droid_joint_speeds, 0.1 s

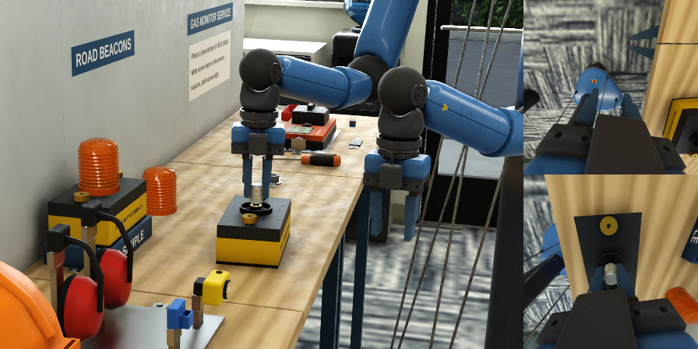R joints -25 18 87 0 -105 -44, 504 -21 964, 0 0 -100, 93 -37 0, 23. L joints 9 -6 119 0 -113 36, 379 264 972, -1 0 -100, 71 -71 0, 43. Torso joints 807. Base. Camera 1061 1412 1426, -35 -90 -27, -93 36 3

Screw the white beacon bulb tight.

[0.00, 0.00, 0.00, -0.01, 0.00, 1.97, 0.80, 0.00, 0.00, 0.00, 0.00, 0.00, 0.00, 0.54, 0.000, 0.000, 0.000, 0.00]
